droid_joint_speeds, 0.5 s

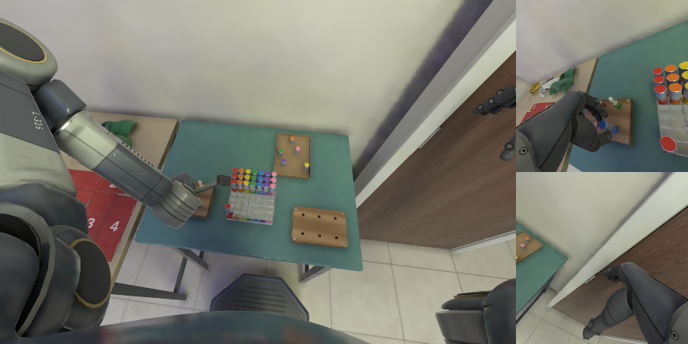R joints 82 75 -54 100 73 -91 8, 452 -420 1210, 0 0 -100, 100 0 0, 96, tips 15 -12 123, 21 106 124, 4 106 125, -13 107 122, -28 104 102. L joints 32 96 -147 127 -150 75 -25, 346 226 950, -1 -1 -100, -82 -57 1, 24, tips 15 -27 124, 24 -66 125, 6 -66 125, -10 -40 66, -22 -39 59. Torso joints 702. Base. Head 7 59. Camera 101 7 1548, 51 6 -86, 12 -99 0

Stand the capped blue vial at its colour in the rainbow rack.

[0.00, 0.00, 0.00, 0.00, 0.00, 0.00, 0.00, 0.00, 0.000, 0.000, 0.000, 0.000, 0.000, 0.000, 0.000, 0.000, 0.000, 0.000, 0.000, 0.000, 0.000, 0.000, 0.000, 0.00, -0.06, 0.00, -0.02, -0.03, 0.06, -0.01, 0.85, 0.000, -0.008, 0.000, 0.000, 0.010, 0.000, 0.001, 0.010, 0.001, 0.000, 0.000, 0.000, 0.000, 0.000, 0.000, -0.001, 0.000, 0.000, 0.000, 0.00, 0.00]
